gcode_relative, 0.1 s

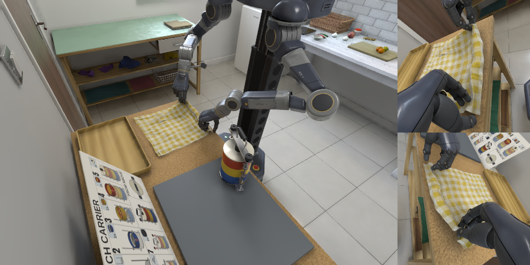R 345 -102 53, 0 0 -100, 68 73 0, 0, tips 19 52 123, 23 66 125, 5 56 125, -10 43 56, -22 42 51. L 336 130 23, -1 1 -100, -57 82 1, 24, tips 15 -15 125, 21 -54 126, 4 -54 125, -10 -40 66, -21 -39 60. Base. Camera 772 743 707, -38 -61 -69, -86 51 2

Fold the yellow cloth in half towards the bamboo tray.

T2 G91 G1 X-2.3 Y-1.9 Z2.9 A0.0 B-0.1 C-2.0 S24.9
